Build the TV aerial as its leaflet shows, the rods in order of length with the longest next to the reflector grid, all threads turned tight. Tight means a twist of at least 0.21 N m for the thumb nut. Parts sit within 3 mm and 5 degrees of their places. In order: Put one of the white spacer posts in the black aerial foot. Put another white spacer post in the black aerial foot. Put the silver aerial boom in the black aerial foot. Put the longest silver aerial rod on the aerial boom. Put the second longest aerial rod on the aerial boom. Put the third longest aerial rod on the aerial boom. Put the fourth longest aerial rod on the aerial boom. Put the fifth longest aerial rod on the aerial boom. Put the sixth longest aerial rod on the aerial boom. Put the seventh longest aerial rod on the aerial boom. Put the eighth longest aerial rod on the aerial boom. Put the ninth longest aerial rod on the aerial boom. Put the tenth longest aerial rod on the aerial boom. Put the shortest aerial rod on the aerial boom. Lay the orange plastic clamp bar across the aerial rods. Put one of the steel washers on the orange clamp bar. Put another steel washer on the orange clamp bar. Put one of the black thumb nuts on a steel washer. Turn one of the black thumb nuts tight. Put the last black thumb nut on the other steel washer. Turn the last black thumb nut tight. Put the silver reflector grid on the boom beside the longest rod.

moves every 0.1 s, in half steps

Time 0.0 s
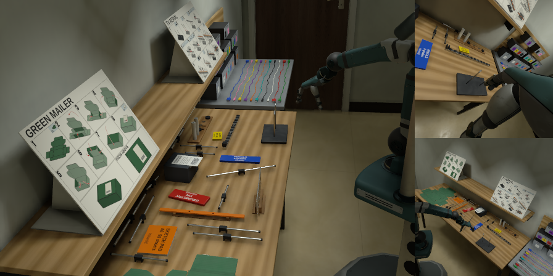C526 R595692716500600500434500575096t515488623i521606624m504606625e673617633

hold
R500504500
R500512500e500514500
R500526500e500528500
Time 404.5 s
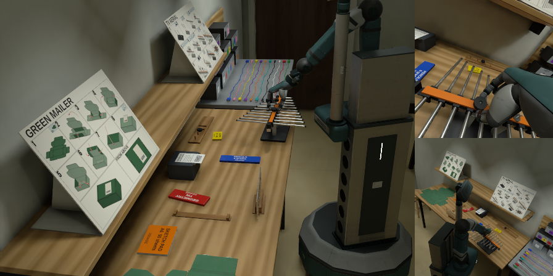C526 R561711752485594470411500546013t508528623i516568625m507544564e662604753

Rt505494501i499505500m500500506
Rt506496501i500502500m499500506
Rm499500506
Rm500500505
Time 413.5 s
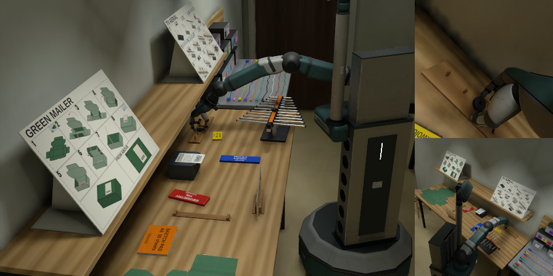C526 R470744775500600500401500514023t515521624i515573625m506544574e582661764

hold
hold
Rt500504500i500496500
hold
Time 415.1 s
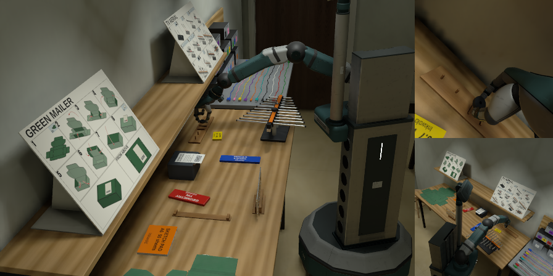C526 R477731778496600500401496516011t515529624i515565625m507544568e587649764

R589422544499510503500
R587424548501510497500m500500497
R583426548501508494500
R573430545500508493500m500500497
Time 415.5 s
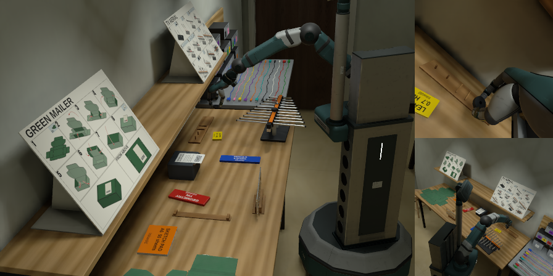C526 R494716787497600501403496522010t515529624i515565625m507544565e602630766

R562440538498508494500
R547454531498508494500
R536466524
R523478516
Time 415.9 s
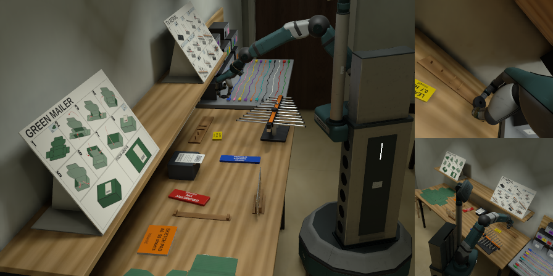C526 R504707793499600500404499526010t515529624i515565625m507544563e611622767

R510490508
R502496503499500498500
R499500503
hold
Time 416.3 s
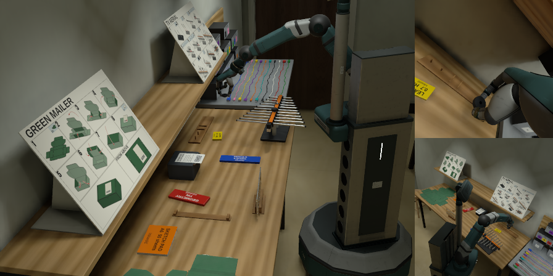C526 R504706793500600500404500527010t515529624i515565625m507544563e612621767

R501500502500500500500 B497500500
B489500500
B478500500
B465500500
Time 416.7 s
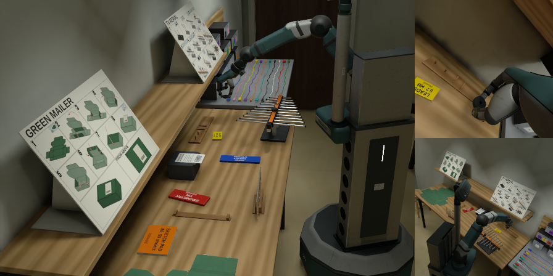C526 R505707788500600500404500527010t515529624i515565625m507544563e613621763

R501498497 B454500500
B445500500
Rt500509498i502491498m500501500 B439500500
B434500500
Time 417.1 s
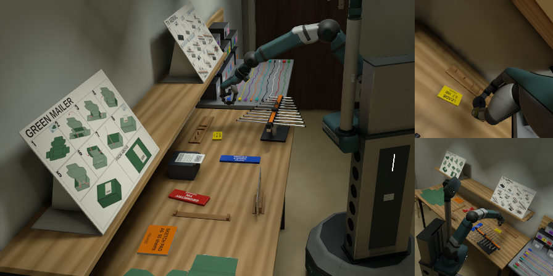C526 R510706765500600500404500527011t515529624i515565625m507545563e617621742

B431500499
B430500499
B433500500
B437500500
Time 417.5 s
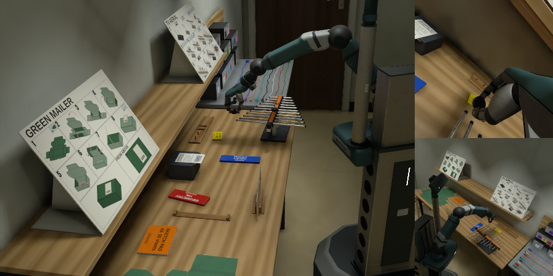C526 R515706737500600500404500527011t515529624i516566625m507545563e622621714

B443500500
B451500500
B462500500
B473500500
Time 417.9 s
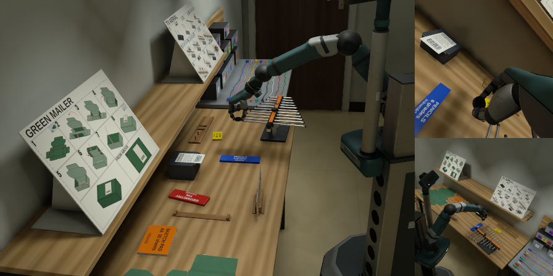C526 R518706719500600500404500527011t515529624i516566625m507545563e626621694

B485500500
B495500496
B501500484
B501500467
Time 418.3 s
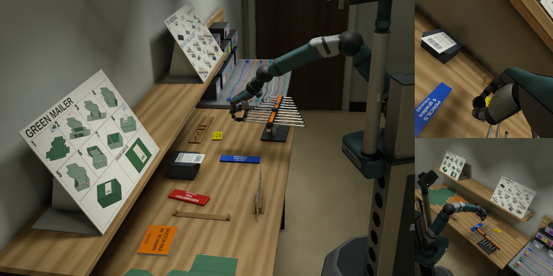C526 R520706721500600500404500529011t515529624i516566625m507545563e627621691

R501498502 B500500450
R501498502 B500500438
B500500430
B500500428
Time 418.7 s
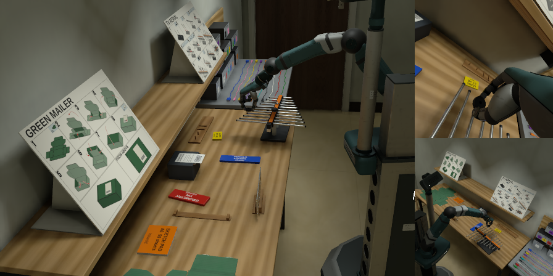C526 R533706749500600500411500546011t515529624i516566625m507545563e632621699

R502500499 B500500431
Rt502510498 B500500438
B500500450
B500500465
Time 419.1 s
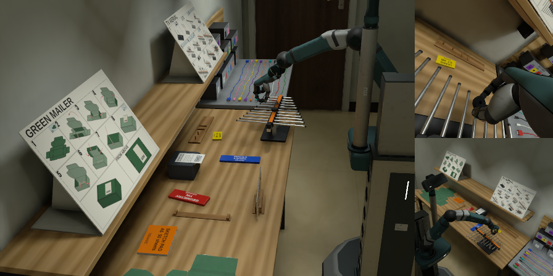C526 R550706771500600500420500560011t515530624i516566625m507545563e640621707

R499498498 B500500483
hold
R499500498
hold
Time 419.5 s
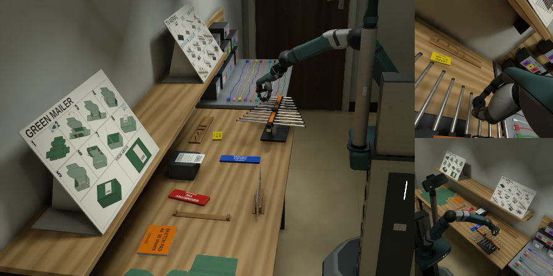C526 R552706773500600500421500562011t516530624i516566625m507545563e641621708

R500500500
hold
hold
hold
R519488499500502500500
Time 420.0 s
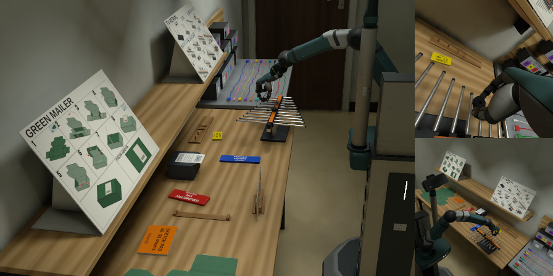C526 R552706773500600500421500561011t516530624i516566625m507545563e641621708

R540474499499506503500
R561464498499510503500
R568466498499512503500
R559492499498510501500
